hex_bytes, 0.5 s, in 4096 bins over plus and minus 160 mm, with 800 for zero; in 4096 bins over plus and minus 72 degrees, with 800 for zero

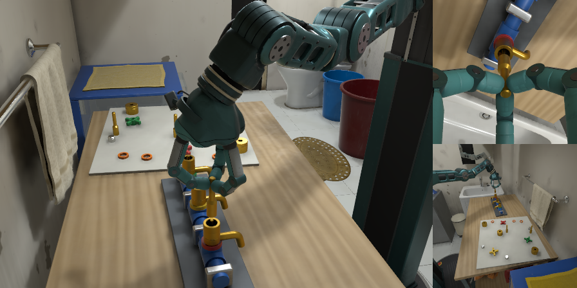R -6 338 502, 2 100 1, 98 -2 20, 5, tips 0 -10 135, 10 6 135, -10 6 135. Base. Camera 504, 0 46 89, 100 0 0

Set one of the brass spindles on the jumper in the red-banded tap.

8057FF8CA800800800FFF800800800800800800800800800800800800
